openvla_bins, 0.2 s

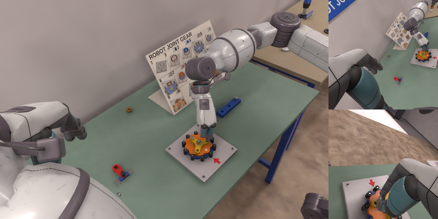R 163 95 930, 10 72 69, -5 70 -72, 3, tips 22 40 153, 24 71 155, 9 56 79. L -163 94 415, 9 71 70, 8 69 -72, 119, tips 21 14 152, 30 -130 154, 6 -130 154. Base. Camera 820, -9 -71 -70

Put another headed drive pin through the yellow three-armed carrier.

128 132 131 128 128 128 0 128 128 128 128 128 128 128 128 128 128 128 128 128 128 128 255 128 128 128 128 128 128 128 128 128 128 128 128
